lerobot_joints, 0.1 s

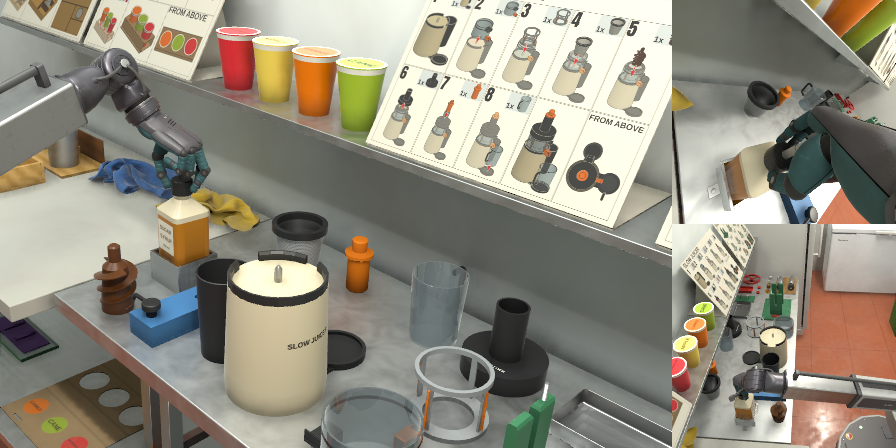R joints 1 107 243 -31 -86 57, 811 -103 193, 1 1 -100, 47 -88 -1, 37, tips 14 20 122, 24 72 123, 5 72 123, -9 31 73, -17 31 63. Torso joints 457. Base. Camera -112 -1040 711, 77 49 -41, 56 -83 6
{"j1.pos": 1.2, "j2.pos": 106.6, "j3.pos": 243.2, "j4.pos": -31.0, "j5.pos": -86.3, "j6.pos": 57.4, "grip.pos": 40, "thumb_x.pos": 14.0, "thumb_y.pos": 20.1, "thumb_z.pos": 121.9, "index_x.pos": 24.2, "index_y.pos": 72.2, "index_z.pos": 122.9, "middle_x.pos": 5.4, "middle_y.pos": 71.9, "middle_z.pos": 122.6, "ring_x.pos": -8.7, "ring_y.pos": 30.7, "ring_z.pos": 73.3, "little_x.pos": -16.6, "little_y.pos": 31.2, "little_z.pos": 62.6, "t1.pos": 457.2, "forward.pos": 0.0, "left.pos": 0.0, "turn_left.pos": 0.0}

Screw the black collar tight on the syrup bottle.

{"j1.pos": 4.8, "j2.pos": 107.2, "j3.pos": 211.7, "j4.pos": -17.4, "j5.pos": -73.9, "j6.pos": 29.8, "grip.pos": 49, "thumb_x.pos": 14.1, "thumb_y.pos": 16.1, "thumb_z.pos": 121.9, "index_x.pos": 24.2, "index_y.pos": 77.7, "index_z.pos": 122.9, "middle_x.pos": 5.9, "middle_y.pos": 77.5, "middle_z.pos": 122.6, "ring_x.pos": -8.7, "ring_y.pos": 30.7, "ring_z.pos": 74.2, "little_x.pos": -16.6, "little_y.pos": 31.2, "little_z.pos": 65.1, "t1.pos": 457.2, "forward.pos": 0.0, "left.pos": 0.1, "turn_left.pos": 0.0}
